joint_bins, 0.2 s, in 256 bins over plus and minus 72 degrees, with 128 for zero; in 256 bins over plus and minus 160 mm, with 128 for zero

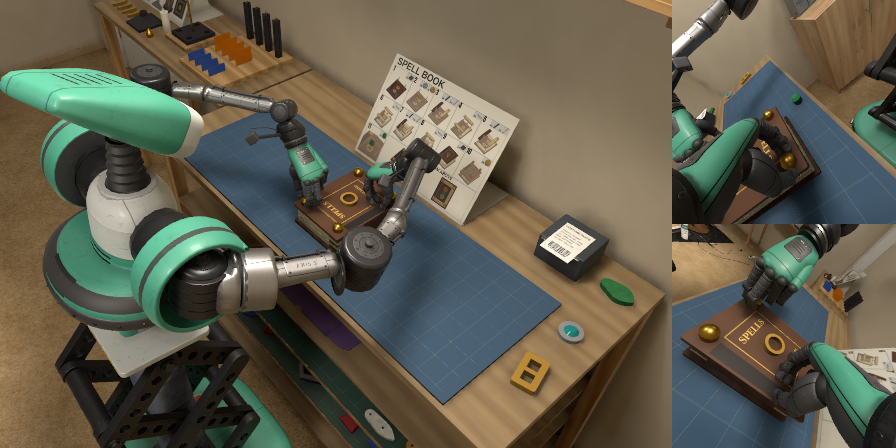R joints 83 24 -73 56 108 -77 -68, 589 -72 87, 0 0 -100, -8 100 0, 12, tips 15 33 124, 23 61 125, 7 60 125, -10 40 66, -21 39 59. L joints 92 45 -91 100 111 -59 -46, 456 52 89, 0 1 -100, 7 100 1, 23, tips 17 -28 124, 24 -66 125, 6 -66 125, -10 -40 60, -22 -40 55. Torso joints 258. Base. Camera -193 -859 1081, 46 56 -70, 77 -63 0

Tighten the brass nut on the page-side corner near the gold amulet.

128 128 128 128 128 128 128 37 128 128 128 128 128 128 128 128 128 128 128 128 128 128 128 133 134 121 143 102 143 179 62 128 128 128 128 128 128 128 128 128 128 128 128 128 128 128 128 128 128 128
